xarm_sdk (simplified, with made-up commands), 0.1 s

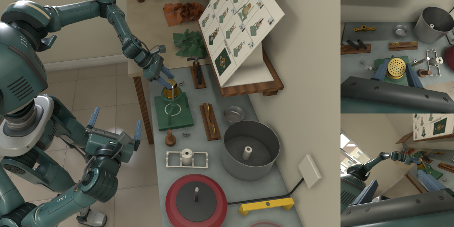R 454 -146 404, -8 98 -16, 91 0 -43, 110. L 550 203 208, 64 -2 -77, -7 -100 -3, 46. Base. Camera 679 -549 965, -11 61 -79, 99 11 -6
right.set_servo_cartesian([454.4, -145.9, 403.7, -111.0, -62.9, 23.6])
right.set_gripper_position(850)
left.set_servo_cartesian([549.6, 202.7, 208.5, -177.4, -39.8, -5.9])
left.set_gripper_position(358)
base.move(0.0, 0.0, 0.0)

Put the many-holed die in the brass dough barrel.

left.set_servo_cartesian([550.4, 202.3, 205.4, -177.7, -40.2, -5.8])
left.set_gripper_position(281)
base.move(0.2, -0.1, 0.0)
